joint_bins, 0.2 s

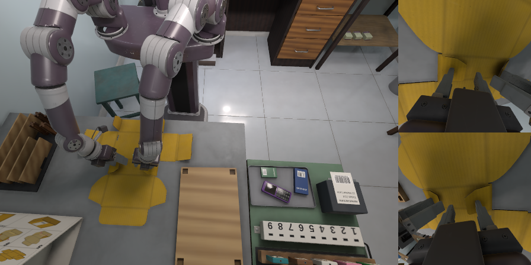R joints 3 57 38 53 32 39 -33, 518 -135 42, -2 34 -94, 5 -94 -34, 50. L joints -18 68 18 64 43 29 -18, 515 -34 29, 2 -35 -94, 5 -93 35, 50. Torso joints 781. Base. Camera 730 231 799, -45 -6 -89, -10 99 -1

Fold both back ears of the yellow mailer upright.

130 136 128 122 132 127 122 136 128 128 128 128 128 128 128 135 128 128 128 128
